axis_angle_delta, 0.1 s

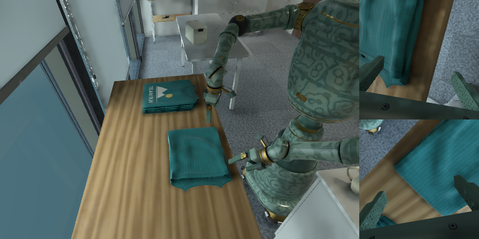R 548 -104 978, 2 3 -100, 66 75 4, 110. L 508 129 837, 54 -39 -74, -76 15 -63, 110. Base. Camera 902 560 1617, -20 -71 -68, -95 31 -4

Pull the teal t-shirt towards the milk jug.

right position: 0.0 0.0 0.0
left position: 0.9 -0.1 -1.1; rotation: -0.43 -0.88 -0.21 0.2
base: 0.0 0.0 0.0
